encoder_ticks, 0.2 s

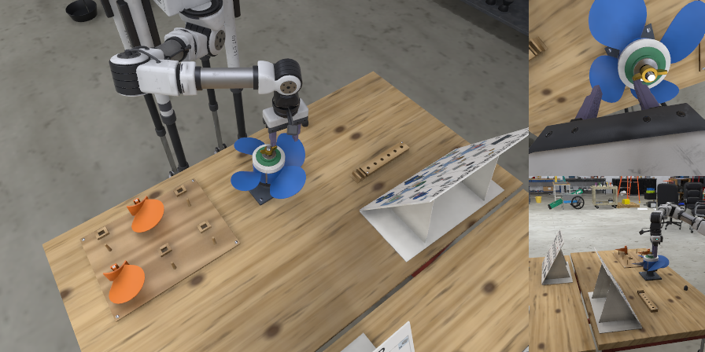R joints 61 108 -82 119 -70 88 71, 652 8 170, 0 1 -100, -21 -98 -1, 56. Torso joints 638. Base. Camera 1177 -411 952, -48 32 -82, 57 82 -1
2746,3276,1113,3399,1248,3046,2851,56,638,0,0,2048

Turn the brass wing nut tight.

2726,3269,1102,3359,1238,3053,2802,56,638,0,0,2048
